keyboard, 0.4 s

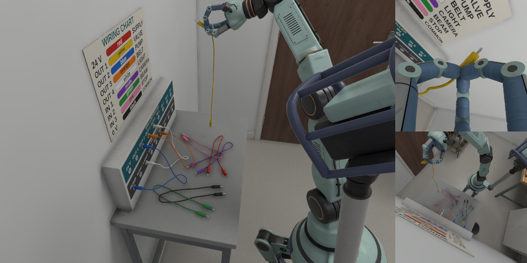R 22 304 942, -87 42 25, 4 -44 89, 1, tips 0 -9 133, 7 3 130, -6 7 135. Base. Camera 829, -1 64 77, 100 2 0

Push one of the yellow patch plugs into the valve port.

> x1
